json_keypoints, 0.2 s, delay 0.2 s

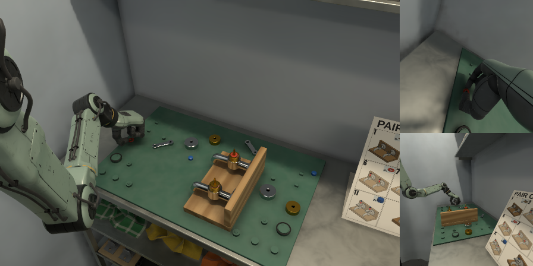R 523 332 21, 1 0 -100, 100 -8 1, 5, tips 22 38 129, 24 71 131, 8 54 76, -13 52 67. Base. Camera 7 -443 841, 56 49 -66, 64 -77 -3
{"arm": {"points": [522.3, 332.1, 140.6, 510.4, 332.8, 20.6, 535.6, 330.8, 20.7], "thumb": [22.5, 38.3, 128.6], "index": [24.1, 71.5, 130.7], "middle": [8.4, 54.1, 75.7], "ring": [-13.5, 51.8, 67.4]}, "base": [0.0, 0.0, 0.000]}

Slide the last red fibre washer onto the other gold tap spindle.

{"arm": {"points": [521.4, 327.2, 160.1, 512.2, 327.7, 40.0, 532.1, 326.1, 40.2], "thumb": [23.0, 42.9, 126.8], "index": [24.9, 67.1, 128.6], "middle": [8.4, 53.4, 76.2], "ring": [-13.5, 52.2, 67.3]}, "base": [0.2, 0.0, 0.000]}
